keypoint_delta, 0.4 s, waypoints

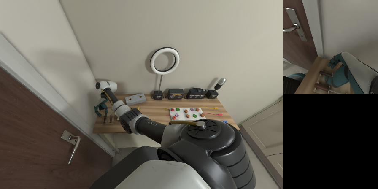R -291 624 369, 15 86 -49, -99 15 -4, 30, tips 15 24 125, 24 69 125, 6 69 125, -10 40 66, -22 39 60. Base. Head -36 47. Camera 697, 0 74 67, 100 0 0

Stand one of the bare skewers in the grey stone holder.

R499511500498500501507498500t500500500i500500500m500500500r500500500l500500500 B500500500
